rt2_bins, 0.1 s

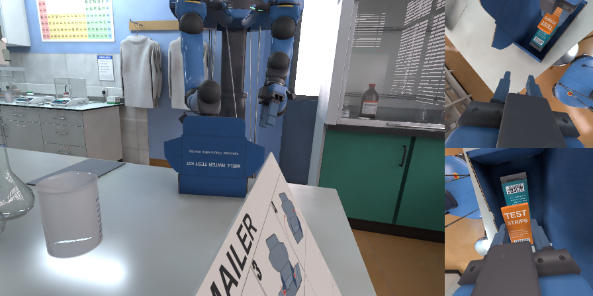R 557 -122 897, 0 0 -100, 99 -11 0, 49. L 532 74 1023, 40 -20 -89, -89 -30 -33, 36. Base. Camera 1396 -112 1167, -96 4 -26, 4 100 3

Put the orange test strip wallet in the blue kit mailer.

0 130 134 126 128 128 128 143 128 128 128 128 128 128 157 128 128 128
